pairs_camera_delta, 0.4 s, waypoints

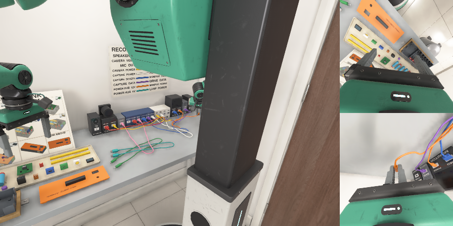R 189 0 1230, 11 63 77, -95 -17 27, 10. L -440 92 589, -6 92 38, -36 34 -87, 110. Base. Camera 548, 5 -92 -39

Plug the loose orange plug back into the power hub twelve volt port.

R: position x=-58 y=+2 z=-38 rotation rx=+1.2 ry=-16.2 rz=-6.6 grip=-10 | L: position x=+0 y=+0 z=+0 | base forward=+0 left=+0 turn_left=+0.0
